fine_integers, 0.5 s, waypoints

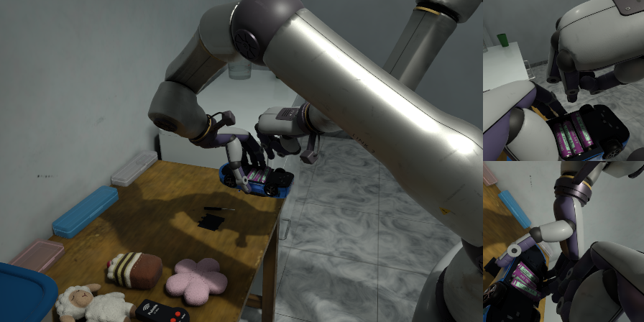R 504 152 218, 40 -30 -86, 87 40 27, 0, tips 23 48 88, 22 52 137, 6 36 99, -11 30 88. L 511 199 172, -39 -25 -88, -52 85 -1, 66, tips 16 -7 137, 26 -90 138, 6 -89 138, -15 -89 134. Camera -81 667 612, 71 -52 -47, -59 -81 0
50432,15156,21846,14779,21543,-292,0,2346,4807,8838,2246,5209,13711,550,3637,9851,-1086,3038,8820,51065,19916,17205,7226,-25720,1956,6604,1602,-699,13718,2598,-8959,13821,550,-8947,13798,-1523,-8934,13359

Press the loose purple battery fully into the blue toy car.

50206,15759,20076,14779,21542,-296,0,2307,4819,8796,2277,5232,13733,550,3655,9868,-1098,3032,8803,51076,19942,17233,7230,-25709,1958,5138,1685,-3903,13320,2506,-7140,13597,550,-7827,13586,-1538,-8594,13366
